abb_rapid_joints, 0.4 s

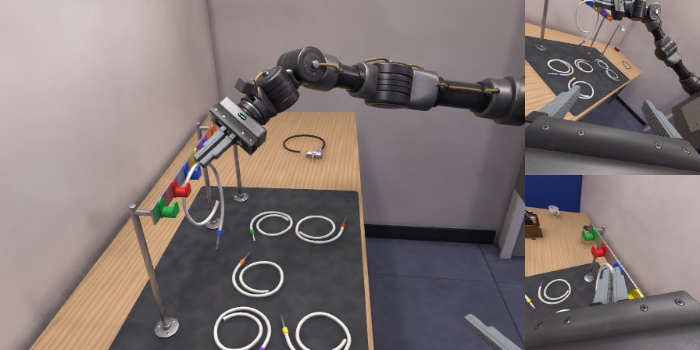R joints 98 -3 -62 36 -47 -2 -143, 805 92 298, 60 69 -40, 77 -37 52, 5. L joints -18 74 38 116 -48 42 -90, 431 386 194, 41 -88 -22, -82 -47 34, 110. Torso joints 638. Camera 557 717 635, 18 -85 -50, -98 -17 -7
T_ROB_R: MoveAbsJ [97.6,-2.7,-62.1,35.7,-47.2,-2.3,-142.6], vmax, fine, tool0;
T_ROB_R: g_MoveTo 5.3;
T_ROB_L: MoveAbsJ [-17.7,73.5,38.3,116.1,-47.6,42.1,-89.6], vmax, fine, tool0;
T_ROB_L: g_MoveTo 110.0;
Set_torso [638.1];

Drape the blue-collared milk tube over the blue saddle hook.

T_ROB_R: MoveAbsJ [97.6,-2.4,-62.0,36.3,-47.4,-2.6,-142.3], vmax, fine, tool0;
T_ROB_R: g_MoveTo 16.2;
